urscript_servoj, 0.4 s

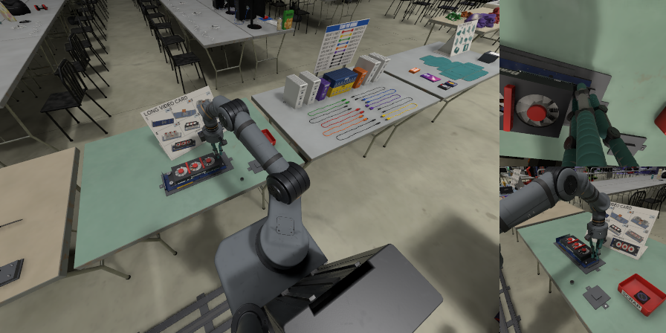R joints 36 -47 65 59 -18 66 -67, 665 1 46, -1 0 -100, 86 -51 -1, 19. Torso joints 774. Base. Camera 6 135 799, 52 -28 -81, -46 -89 0
servoj([0.6316, -0.8240, 1.1301, 1.0309, -0.3117, 1.1551, -1.1612])
rq_move(218)
set_torso([0.774])
set_base([0.000, 0.000, 0.0000])

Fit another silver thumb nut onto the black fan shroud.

servoj([0.6297, -0.8217, 1.1347, 1.0280, -0.3108, 1.1529, -1.1610])
rq_move(187)
set_base([0.000, 0.000, -0.0001])
